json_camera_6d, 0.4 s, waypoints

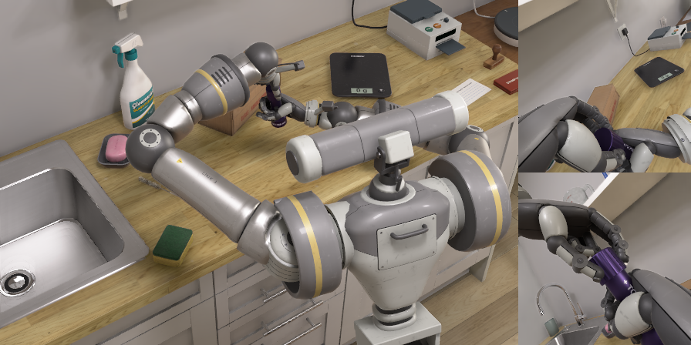R -2 -135 1826, -85 45 -26, -52 -77 37, 0, tips 0 48 93, 15 33 77, 5 32 62, -7 22 58, -14 24 65. L 35 -189 1808, 19 67 72, 15 71 -69, 23, tips 19 -22 104, 20 -57 105, 4 -59 104, -9 -36 47, -19 -36 42. Camera 1335, -1 -74 -67
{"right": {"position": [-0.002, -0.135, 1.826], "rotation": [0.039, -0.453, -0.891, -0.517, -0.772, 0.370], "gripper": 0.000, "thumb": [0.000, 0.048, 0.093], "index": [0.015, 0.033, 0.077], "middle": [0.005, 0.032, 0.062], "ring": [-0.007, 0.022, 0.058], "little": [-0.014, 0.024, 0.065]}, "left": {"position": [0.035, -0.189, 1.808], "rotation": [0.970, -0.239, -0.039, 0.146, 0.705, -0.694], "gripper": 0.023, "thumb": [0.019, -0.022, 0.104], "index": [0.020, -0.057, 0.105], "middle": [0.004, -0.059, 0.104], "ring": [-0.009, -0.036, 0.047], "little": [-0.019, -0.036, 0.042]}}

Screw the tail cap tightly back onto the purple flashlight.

{"right": {"position": [-0.003, -0.135, 1.825], "rotation": [0.034, -0.450, -0.892, -0.521, -0.770, 0.369], "gripper": 0.000, "thumb": [0.008, 0.074, 0.073], "index": [0.014, 0.031, 0.075], "middle": [0.006, 0.028, 0.058], "ring": [-0.008, 0.023, 0.052], "little": [-0.013, 0.023, 0.059]}, "left": {"position": [0.036, -0.188, 1.807], "rotation": [0.802, 0.317, -0.506, -0.564, 0.678, -0.470], "gripper": 0.009, "thumb": [0.015, -0.039, 0.099], "index": [0.019, -0.049, 0.103], "middle": [0.004, -0.049, 0.101], "ring": [-0.009, -0.036, 0.047], "little": [-0.018, -0.036, 0.042]}}
